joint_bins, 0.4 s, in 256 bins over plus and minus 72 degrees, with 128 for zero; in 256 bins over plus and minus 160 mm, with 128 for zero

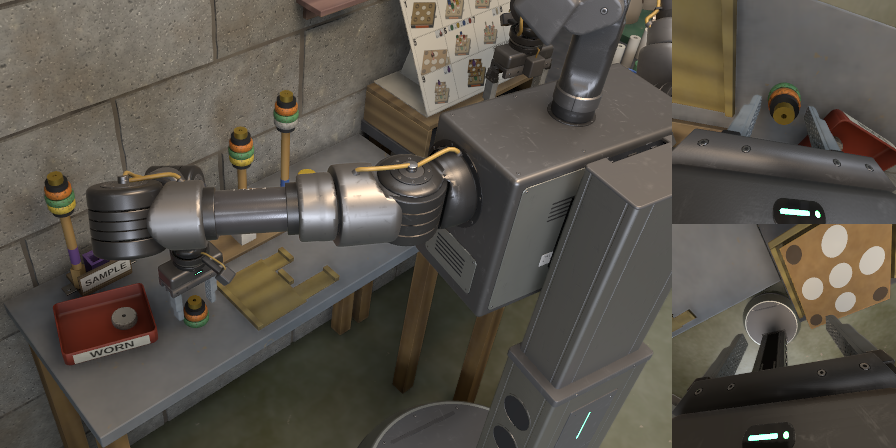R joints 144 26 -126 140 -49 25 -162, 357 -199 1046, 0 0 -100, 0 -100 0, 110. L joints 91 72 -122 113 -61 -11 140, 369 484 763, 0 0 -100, -22 98 0, 61. Torso joints 691. Base. Camera -554 767 1850, 62 -39 -68, -49 -87 6

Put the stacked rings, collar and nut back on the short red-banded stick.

128 128 128 128 128 128 128 255 122 126 127 124 134 126 126 142 128 128 128 128
